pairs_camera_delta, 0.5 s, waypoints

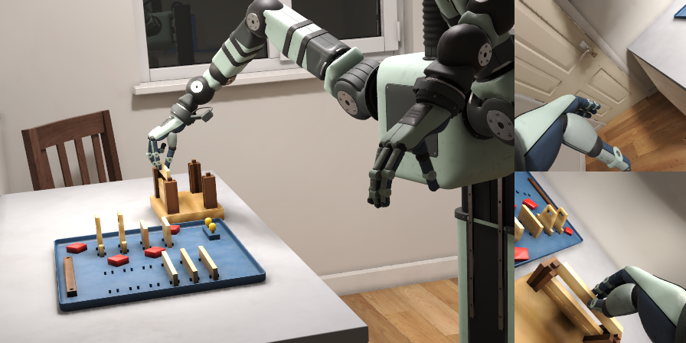R -228 -17 2077, 0 98 18, -96 5 -29, 4, tips 12 31 105, 18 48 107, 4 48 106, -8 34 56. L 196 26 1138, 7 97 22, 86 -17 48, 81, tips 13 10 103, 18 -89 104, 3 -89 105, -11 -90 102. Base. Camera 554, -7 -97 -22

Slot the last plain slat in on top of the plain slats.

R: position x=+0 y=+4 z=+1 grip=-4 thumb thumb_x=+0 thumb_y=+15 thumb_z=-6 index index_x=-1 index_y=-6 index_z=-2 middle middle_x=+0 middle_y=-9 middle_z=-4 ring ring_x=+0 ring_y=+0 ring_z=-1 | L: position x=+0 y=+0 z=+0 rotation rx=+0.1 ry=+0.0 rz=+0.0 | base forward=+0 left=+0 turn_left=+0.0
